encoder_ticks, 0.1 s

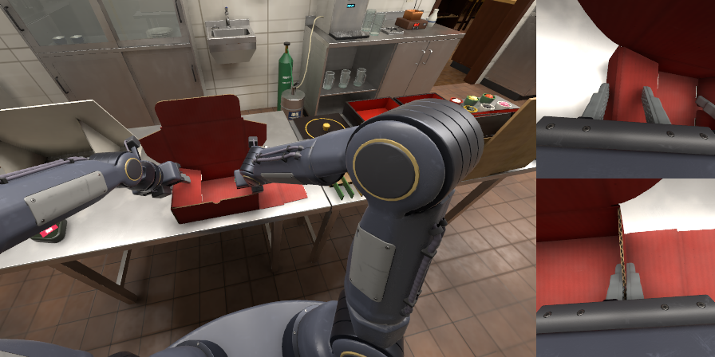R joints -47 29 -27 111 -41 27 55, 504 -78 21, 53 0 -85, -1 -100 0, 3. L joints -28 12 -18 111 -11 27 19, 502 141 79, 52 -24 -82, 1 -96 28, 46. Torso joints 386. Base. Camera 48 -18 548, 65 -16 -74, -23 -97 0
1509,2376,1741,3308,1583,2350,2672,3,1733,2188,1842,3310,1918,2359,2265,46,386,0,0,2048

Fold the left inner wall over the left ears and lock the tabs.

1511,2377,1740,3314,1579,2334,2672,0,1583,2272,1727,3328,1690,2353,2477,46,385,0,0,2048
